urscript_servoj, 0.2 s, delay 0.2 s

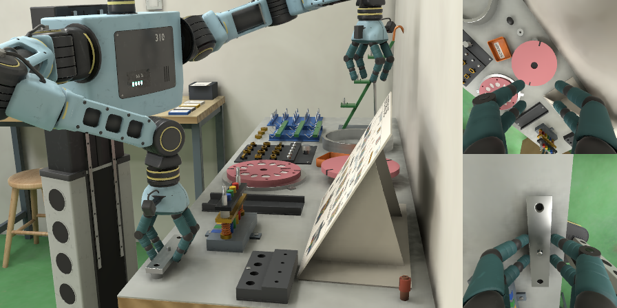R joints 92 65 -122 132 -111 67 52, 327 -220 844, 0 0 -100, -94 -33 0, 29, tips 19 -22 131, 19 23 131, -19 23 131, -19 -23 131. L joints 125 66 -114 87 -77 99 -1, 483 402 1101, 0 0 -100, 94 -34 0, 44, tips 18 30 131, 19 -30 131, -19 -30 131, -19 30 131. Torso joints 711. Base. Camera 1009 -1029 1302, -53 81 -25, 84 54 -4
servoj([1.6123, 1.1288, -2.1323, 2.3029, -1.9313, 1.1763, 0.9065]) # right
rq_move(189) # right
set_thumb([0.019, -0.022, 0.131]) # right
set_index([0.019, 0.023, 0.131]) # right
set_middle([-0.019, 0.023, 0.131]) # right
set_ring([-0.019, -0.023, 0.131]) # right
servoj([2.1846, 1.1434, -1.9935, 1.5183, -1.3366, 1.7242, -0.0091]) # left
rq_move(155) # left
set_thumb([0.018, 0.030, 0.131]) # left
set_index([0.019, -0.030, 0.131]) # left
set_middle([-0.019, -0.030, 0.131]) # left
set_ring([-0.019, 0.030, 0.131]) # left
set_torso([0.711])
set_base([0.000, 0.000, 0.0000])

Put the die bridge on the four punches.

servoj([1.6382, 1.1374, -2.1331, 2.3194, -1.9124, 1.1894, 0.9050]) # right
rq_move(230) # right
set_thumb([0.019, -0.001, 0.122]) # right
set_index([0.019, -0.009, 0.116]) # right
set_middle([-0.019, -0.008, 0.116]) # right
set_ring([-0.019, 0.009, 0.117]) # right
servoj([2.1832, 1.1460, -1.9945, 1.5215, -1.3378, 1.7215, -0.0084]) # left
set_thumb([0.018, 0.029, 0.131]) # left
set_index([0.019, -0.030, 0.130]) # left
set_middle([-0.019, -0.030, 0.130]) # left
set_torso([0.713])
set_base([0.000, 0.000, -0.0002])
